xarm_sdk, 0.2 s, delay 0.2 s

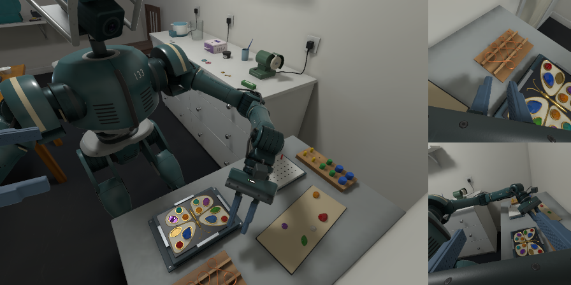R 389 -228 1127, 11 97 -19, 99 -12 -6, 110. L 574 27 877, 25 -69 -67, -94 -34 -1, 24. Base. Camera 727 -182 1339, -57 51 -64, 67 74 0
right.set_servo_cartesian([388.6, -228.4, 1126.6, -163.5, -78.3, 66.7])
right.set_gripper_position(850)
left.set_servo_cartesian([574.4, 27.5, 876.6, -179.4, -47.7, -70.8])
left.set_gripper_position(188)
base.move(0.0, 0.0, 0.0)

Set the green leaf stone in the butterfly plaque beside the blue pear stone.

right.set_servo_cartesian([388.7, -228.4, 1126.6, -163.4, -78.3, 66.7])
left.set_servo_cartesian([640.7, 100.7, 867.2, -179.4, -48.6, -64.6])
base.move(-0.2, 0.0, 0.0)
